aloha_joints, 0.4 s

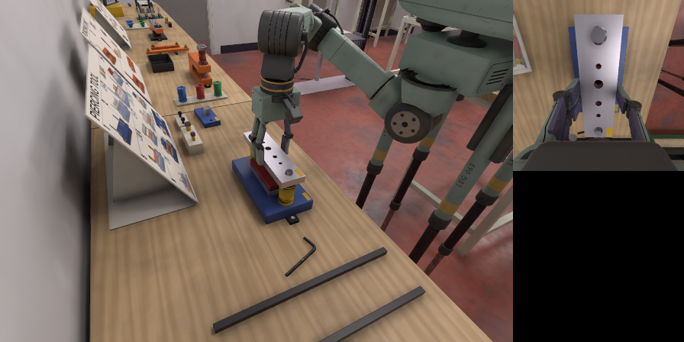R joints 70 114 -70 114 -60 97 -40, 618 -42 114, 0 -1 -100, -100 0 0, 56. Torso joints 584. Base. Camera 870 406 477, -33 -69 -64, -91 41 3
[1.229, 1.992, -1.216, 1.998, -1.049, 1.694, -0.690, 0.46, 0.584, 0.000, 0.000, 0.000]

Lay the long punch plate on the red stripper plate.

[1.231, 1.985, -1.222, 2.009, -1.057, 1.687, -0.686, 0.38, 0.584, 0.000, 0.000, 0.000]
